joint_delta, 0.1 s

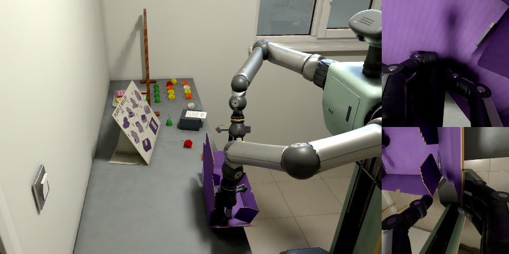R joints 100 60 -115 121 -54 6 -117, 440 -194 121, 2 37 -93, -5 -93 -37, 39, tips 0 -29 145, 23 29 146, 0 27 147, -23 27 147. L joints 86 18 -112 85 -64 -7 88, 558 74 20, 11 -2 -99, -35 93 -6, 0, tips 0 -1 141, 23 -20 145, 0 -15 146, -23 -19 146. Torso joints 757. Base. Camera 804 1051 981, -11 -86 -49, -99 12 1

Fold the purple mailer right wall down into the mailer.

R504454527507494505560501t500499500i500496500m500500499r500500500 L490485490476499501495500t500491496i500501502m500517494r500500500 T499 B500500500
